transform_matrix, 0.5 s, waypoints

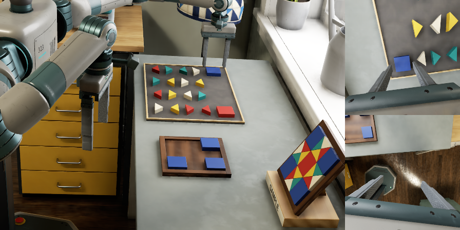R 380 -351 228, 0 0 -100, 0 -100 0, 128. L 610 583 49, 0 0 -100, -98 -21 0, 69. Camera 706 -1547 967, -10 87 -48, 98 16 8
right matrix: 1.000 -0.001 -0.003 0.380 -0.001 -1.000 -0.001 -0.351 -0.003 0.001 -1.000 0.228; gripper: 0.128
left matrix: 0.213 -0.977 0.005 0.610 -0.977 -0.213 -0.001 0.583 0.002 -0.005 -1.000 0.049; gripper: 0.069

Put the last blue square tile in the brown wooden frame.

right matrix: 1.000 -0.001 -0.002 0.380 -0.001 -1.000 0.000 -0.351 -0.002 0.000 -1.000 0.228
left matrix: 0.213 -0.977 0.005 0.611 -0.977 -0.213 -0.001 0.580 0.002 -0.005 -1.000 0.027
